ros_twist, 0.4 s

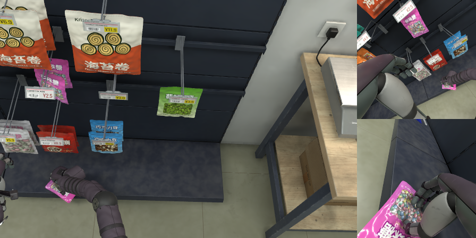R 651 187 17, 1 0 -100, 45 89 1, 36, tips 17 15 140, 21 66 140, 5 67 140, -13 68 136, -27 70 121. L 320 173 860, 0 0 -100, -100 -9 0, 114, tips 15 24 137, 21 -109 141, 4 -109 140, -13 -110 136, -28 -111 118. Camera -78 -208 1960, 51 -11 -85, -1 -99 12

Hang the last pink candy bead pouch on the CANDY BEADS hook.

right_twist: {linear: {x: -0.027, y: 0.018, z: 0.002}, angular: {x: -0.01, y: 0.00, z: 0.06}}
right_gripper: {position: 0.040}
right_thumb: {thumb_x: -0.004, thumb_y: 0.000, thumb_z: -0.002}
right_index: {index_x: 0.000, index_y: 0.003, index_z: 0.003}
right_middle: {middle_x: -0.003, middle_y: 0.000, middle_z: 0.003}
right_ring: {ring_x: 0.000, ring_y: 0.000, ring_z: 0.000}
right_little: {little_x: 0.000, little_y: 0.000, little_z: 0.000}
left_twist: {linear: {x: 0.000, y: 0.000, z: 0.000}, angular: {x: 0.00, y: 0.00, z: 0.00}}
left_gripper: {position: 0.114}
left_thumb: {thumb_x: 0.000, thumb_y: 0.000, thumb_z: 0.000}
left_index: {index_x: 0.000, index_y: 0.000, index_z: 0.000}
left_middle: {middle_x: 0.000, middle_y: 0.000, middle_z: 0.000}
left_ring: {ring_x: 0.000, ring_y: 0.000, ring_z: 0.000}
left_little: {little_x: 0.000, little_y: 0.000, little_z: 0.000}
